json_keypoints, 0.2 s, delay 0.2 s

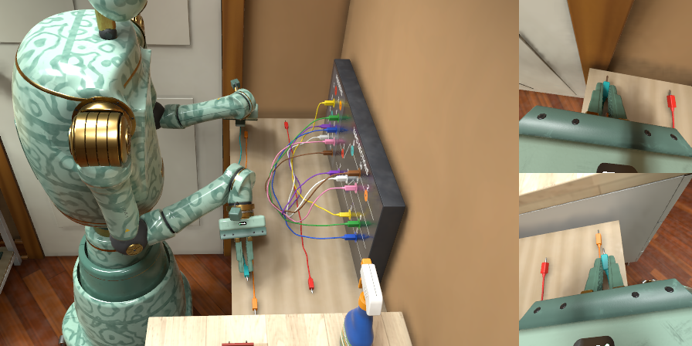R 353 -277 53, 4 -70 -71, -100 -3 -2, 11. L 397 363 44, 8 69 -72, 99 -11 0, 11. Base. Camera 257 -1037 1026, 11 74 -66, 99 -12 4
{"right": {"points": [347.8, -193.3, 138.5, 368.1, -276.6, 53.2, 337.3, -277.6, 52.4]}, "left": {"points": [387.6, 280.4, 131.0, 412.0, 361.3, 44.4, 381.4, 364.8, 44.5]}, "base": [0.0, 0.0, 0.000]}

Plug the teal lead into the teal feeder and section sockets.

{"right": {"points": [334.6, -166.5, 183.7, 388.2, -237.7, 102.7, 370.5, -247.0, 101.6]}, "left": {"points": [397.7, 296.9, 181.1, 439.1, 348.2, 80.4, 420.6, 355.5, 78.4]}, "base": [0.1, 0.0, 0.000]}
